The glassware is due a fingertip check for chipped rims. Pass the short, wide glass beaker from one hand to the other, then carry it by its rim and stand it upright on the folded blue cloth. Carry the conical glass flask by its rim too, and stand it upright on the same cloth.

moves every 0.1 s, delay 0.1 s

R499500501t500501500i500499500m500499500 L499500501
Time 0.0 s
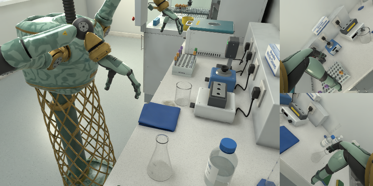C533 R489583380500600500594500466081t513490603i518589604m503590605e417553367 L542581523500600500406500534081t513510603i518411604m503411605e480523501

R503501507500499500500t500509501i500491501m500491500
R509504515500497499500t500511501i500487501m500488500
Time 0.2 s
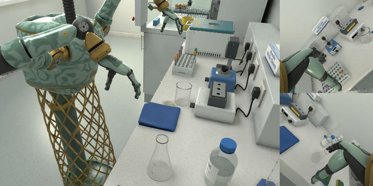C533 R490583381500600500594500467081t513492604i518586605m503587605e417552367 L542581523500600500406500534081t513510603i518411604m503411605e480524501

R516507526500495498500t500514501i500487501m500488500
R523509535500493497500t500512500i500488500m500488500
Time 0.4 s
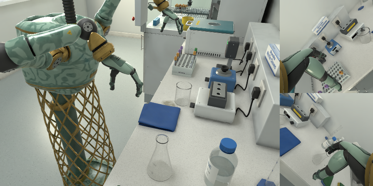C533 R493585386501600500596499470064t513501605i518576606m503578605e421549368 L542581523500600500406500534081t513510603i518411604m503411605e480524501

R528510540499492497500t500512500i500489500m500488500
R529511543500492497500t500510500i500491500m500488500
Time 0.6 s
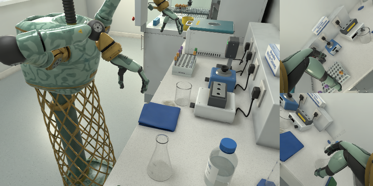C533 R500587395503600499597497476050t513508605i518569606m503571605e428545371 L542581523500600500406500534081t513510603i518411604m503411605e480524501

R529511544500492496500t500511499i500495499m500497499e539490516
R529511543500491496500t500502500i500497500m500497500
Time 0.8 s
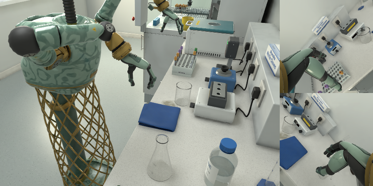C533 R507590404505600499598495482039t513514605i518565605m503566605e436542375 L542581523500600500406500534081t513510603i518411604m503411605e480524501

R529511542500491496500t500506499i500494499m500496499
R528511542500491496500t501518496i500486497m500491498
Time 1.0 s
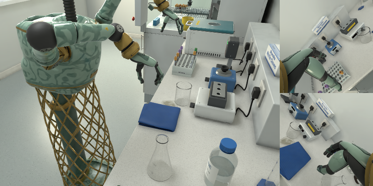C533 R513592414507600499599493489035t513516604i518563605m503565605e445541380 L542581524500600500406500534081t513510603i518411604m503411605e480524501

R528511542501491496500t500505500i500497500m500499500
R529511542501491496500t500494501i500505501e537509526
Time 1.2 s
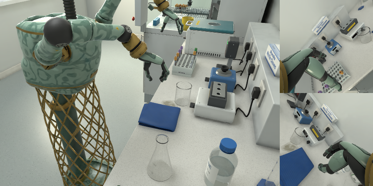C533 R520595423509600500599491495019t513526603i518555604m503560604e453540386 L542581524500600500406500534081t513510603i518411604m503411605e480523501

R529511541500492496500e535513528
R529512541500492496500e532515531
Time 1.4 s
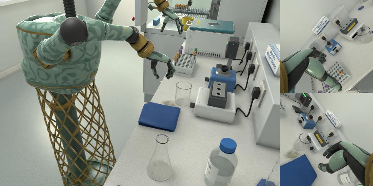C533 R527597432512599500599488502032t513518604i518562605m503563605e460543392 L542581524500600500406500534081t513510603i518411604m503411605e480523501

R529513540500491496500t500497500i500502500
R527515538500492496500
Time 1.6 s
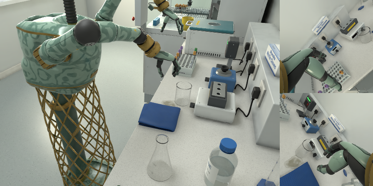C533 R534600442514599501599486508035t513515604i518563605m503563605e467546399 L542581524500600500406500534081t513510603i518411604m503411605e480523501

R523521531501494496500
R517529521501495497500
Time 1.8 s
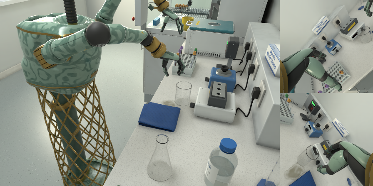C533 R539605449516599502598484513036t513515604i518563605m503564605e471550406 L542581524500600500406500534081t513510603i518411604m503411605e480523501

R510529511
R505524503
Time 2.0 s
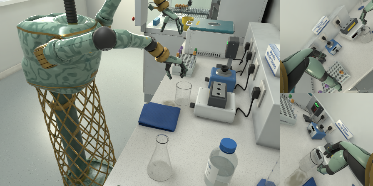C533 R542612452516599503597483515036t513515604i518564605m503564605e474555409 L542581524500600500406500534081t513510603i518411604m503411605e480523501

R501515500
hold
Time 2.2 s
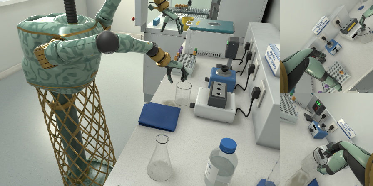C533 R543616453517599503597483515036t513515604i518564605m503564605e475557410 L542581524500600500406500534081t513510603i518411604m503411605e480523500

hold
hold
